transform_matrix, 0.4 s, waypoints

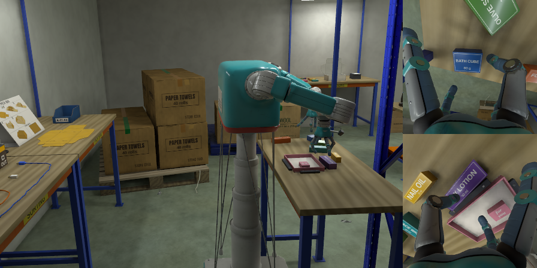R 372 -45 76, 0 -1 -100, -100 0 0, 52, tips 0 -33 123, 96 0 108, 0 33 123, -96 0 108. L 467 381 80, 5 5 -100, -51 -86 -7, 79, tips 0 47 123, 96 0 108, 0 -46 123, -92 0 112. Base. Camera -270 -1764 660, 3 96 -27, 100 -4 -3
right matrix: 0.001 -1.000 -0.002 0.372 -1.000 -0.001 -0.008 -0.045 0.008 0.002 -1.000 0.076; gripper: 0.052; thumb: 0.000 -0.033 0.123; index: 0.096 0.000 0.108; middle: 0.000 0.033 0.123; ring: -0.096 0.000 0.108
left matrix: 0.861 -0.505 0.052 0.467 -0.507 -0.860 0.047 0.381 0.021 -0.067 -0.998 0.080; gripper: 0.079; thumb: 0.000 0.047 0.123; index: 0.096 0.000 0.108; middle: 0.000 -0.046 0.123; ring: -0.092 0.000 0.112
base: 0.000 0.000 0.000

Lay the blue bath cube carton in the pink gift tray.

right matrix: 0.044 -0.999 0.002 0.403 -0.999 -0.044 -0.008 -0.047 0.009 -0.002 -1.000 0.069; middle: 0.000 0.033 0.124; ring: -0.096 0.000 0.109
left matrix: 0.573 -0.820 -0.004 0.472 -0.818 -0.572 0.064 0.384 -0.054 -0.033 -0.998 0.079; gripper: 0.080; ring: -0.096 0.000 0.109
